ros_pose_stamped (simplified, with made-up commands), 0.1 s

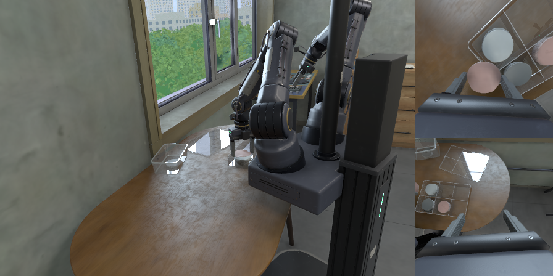R 398 -474 1063, 43 27 -86, 53 -84 0, 88. L 349 8 840, 0 0 -100, -42 -91 0, 78. Base. Camera -460 919 1398, 70 -61 -37, -68 -73 -6
right_pose: {position: {x: 0.3979, y: -0.4739, z: 1.0635}, orientation: {x: -0.926, y: -0.269, z: -0.256, w: 0.073}}
right_gripper: {position: 0.0885}
left_pose: {position: {x: 0.3487, y: 0.0078, z: 0.8396}, orientation: {x: -0.976, y: 0.216, z: -0.001, w: 0.002}}
left_gripper: {position: 0.0782}
base: {forward: 0.0000, left: 0.0000, turn_left: 0.000}

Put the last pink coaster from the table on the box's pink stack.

right_pose: {position: {x: 0.3980, y: -0.4739, z: 1.0636}, orientation: {x: -0.926, y: -0.269, z: -0.256, w: 0.073}}
left_pose: {position: {x: 0.3449, y: -0.0451, z: 0.8399}, orientation: {x: -0.976, y: 0.216, z: -0.002, w: 0.000}}
left_gripper: {position: 0.0779}
base: {forward: -0.0002, left: -0.0001, turn_left: 0.000}
